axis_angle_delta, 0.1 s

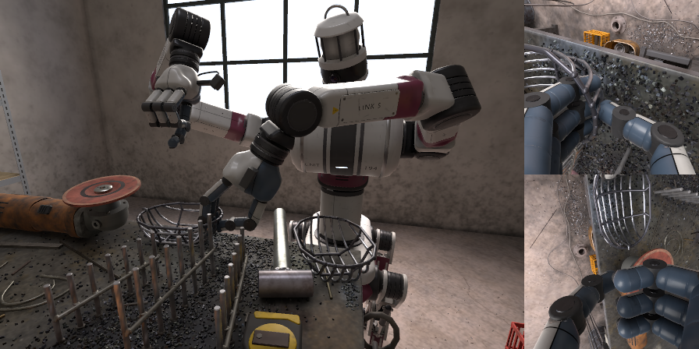R 661 -316 169, 42 0 -91, 91 0 42, 0, tips 0 0 145, 23 11 109, 0 12 108, -23 11 109. L 742 -181 31, 13 -49 -86, -1 87 -49, 0, tips 0 -5 136, 23 -19 146, 0 -15 145, -23 -16 145. Camera 1177 22 266, -92 -28 -28, -28 96 -1

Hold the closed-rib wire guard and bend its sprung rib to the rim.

right position: 0.0 0.0 -0.1; thumb: 0.0 0.0 0.0; index: 0.0 0.0 0.0; middle: 0.0 0.0 0.0; ring: 0.0 0.0 0.0
left position: 0.0 0.0 -0.1; rotation: 0.93 0.36 -0.08 0.4; thumb: 0.0 1.7 0.6; index: 0.0 -0.9 0.0; middle: 0.0 0.6 0.1; ring: 0.0 -0.8 0.0
